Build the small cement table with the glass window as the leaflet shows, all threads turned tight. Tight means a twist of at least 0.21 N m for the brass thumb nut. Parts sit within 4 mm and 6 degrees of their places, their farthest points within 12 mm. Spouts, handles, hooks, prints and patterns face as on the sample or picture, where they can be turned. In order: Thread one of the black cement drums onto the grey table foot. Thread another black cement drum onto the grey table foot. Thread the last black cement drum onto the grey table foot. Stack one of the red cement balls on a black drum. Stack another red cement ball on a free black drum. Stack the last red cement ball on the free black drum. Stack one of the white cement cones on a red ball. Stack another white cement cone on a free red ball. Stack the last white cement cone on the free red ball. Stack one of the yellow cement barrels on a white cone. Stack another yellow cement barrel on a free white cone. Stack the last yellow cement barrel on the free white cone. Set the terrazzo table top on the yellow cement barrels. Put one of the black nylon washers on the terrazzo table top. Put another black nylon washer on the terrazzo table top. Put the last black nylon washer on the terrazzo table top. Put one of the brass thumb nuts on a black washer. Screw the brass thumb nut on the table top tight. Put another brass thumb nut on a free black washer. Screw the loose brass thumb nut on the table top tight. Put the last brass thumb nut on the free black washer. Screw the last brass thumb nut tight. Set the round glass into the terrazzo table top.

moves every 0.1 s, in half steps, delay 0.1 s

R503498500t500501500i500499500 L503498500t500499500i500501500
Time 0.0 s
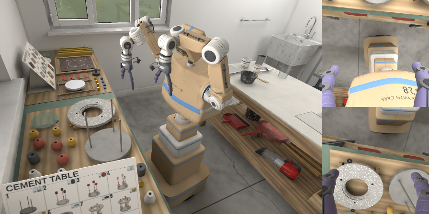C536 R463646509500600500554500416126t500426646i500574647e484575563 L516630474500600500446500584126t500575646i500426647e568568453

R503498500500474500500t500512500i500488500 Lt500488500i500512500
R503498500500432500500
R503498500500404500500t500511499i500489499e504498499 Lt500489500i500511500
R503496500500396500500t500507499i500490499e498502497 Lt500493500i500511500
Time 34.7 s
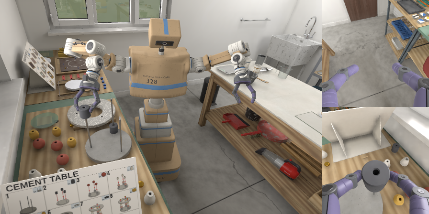C536 R426643427493564424400500508041t500471646i500529646e389604512 L626633458512564424401500485060t500538646i500462646e643599556

R500572503
R500572503
R500572503
R500572503
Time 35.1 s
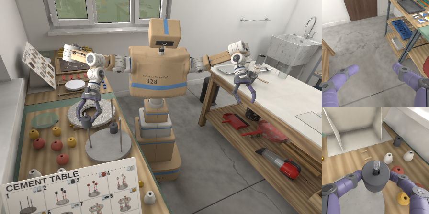C536 R426659427493564424400500508041t500471646i500529646e387611510 L626633458512564424401500485060t500538646i500462646e643599556

R500574503
R501570504
R501572504
R500574503
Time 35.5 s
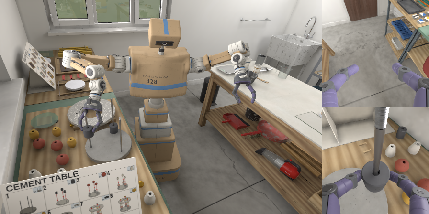C536 R426676427493564424400500509041t500471646i500529646e385619508 L626633458512564424401500485060t500538646i500462646e643599556

R500570503e494546492
R500560503
R500548503
R501532504
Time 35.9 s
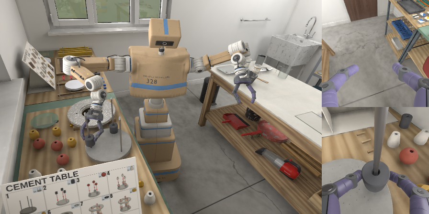C536 R426692427493564424400500509041t500471646i500529646e385626507 L626633458512564424401500485060t500538646i500462646e643599556

R501520504
hold
hold
R501496502
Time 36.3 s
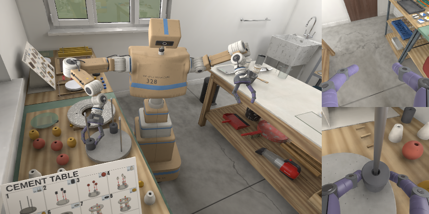C536 R426695427493564424400500508041t500471646i500529646e384628507 L626633458512564424401500485060t500538646i500462646e643599556

hold
Rt500517495i500474491
Rt500506499i500491498
Rt500499500i500501500
Rt500497500i500503500
Rt500495500i500505500
Rt500491500i500509500
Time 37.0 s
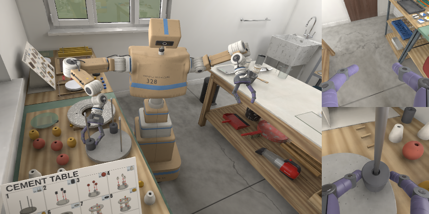C536 R426694427494564424400500508048t500468646i500532647e384628507 L626633458512564424401500485060t500538646i500462646e643599556

R500498503t500493500i500507500
Rt500496500i500504500
hold
hold
R501486504t500498500i500502500
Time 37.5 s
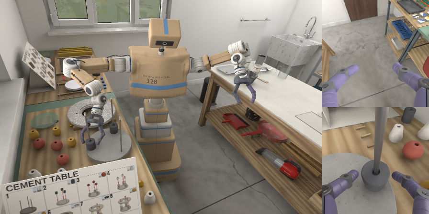C536 R426695427494564424400500508060t500461646i500538647e384628507 L626633458512564424401500485060t500538646i500462646e643599556

R500470507
R500446510500502500500
R502422509
R500404500500502500500
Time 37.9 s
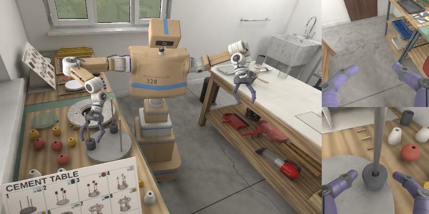C536 R426687428493564423400500509063t500460646i500540647e384624508 L626633458512564424401500485060t500538646i500462646e643599556

R497394490500504500500e513452498
R494394475498504501500e521444494
R493398460498506501500e524450489
R488404447498506501500e530456483
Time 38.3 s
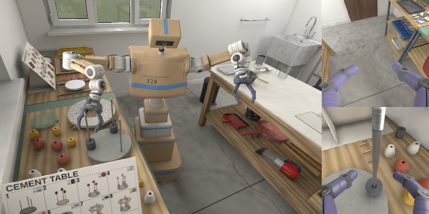C536 R425666425492564423401500511064t500459646i500540647e387614508 L626633458512564424401500485060t500538646i500462646e643599556

R480412440498508501500
R465422439498512501500
R447434445500516500500
R425444466500520500500
